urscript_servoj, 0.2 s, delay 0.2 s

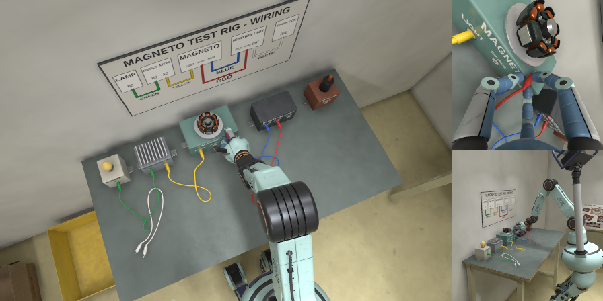R joints 8 25 126 -13 -33 67, 560 -56 928, 79 0 -61, 30 -87 39, 17, tips 0 -16 147, 15 9 147, -14 8 147. Torso joints 259. Base. Camera 180 115 2003, 29 -13 -95, -38 -93 1
servoj([0.1410, 0.4414, 2.1969, -0.2287, -0.5698, 1.1760])
rq_move(225)
set_thumb([0.000, -0.016, 0.147])
set_index([0.015, 0.009, 0.147])
set_middle([-0.014, 0.008, 0.147])
set_torso([0.259])
set_base([0.000, 0.000, 0.0000])

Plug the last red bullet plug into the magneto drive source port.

servoj([0.1410, 0.4455, 2.1930, -0.2286, -0.5694, 1.1761])
rq_move(255)
set_thumb([0.000, -0.009, 0.145])
set_index([0.008, 0.005, 0.144])
set_middle([-0.008, 0.005, 0.144])
set_base([0.000, 0.000, -0.0001])
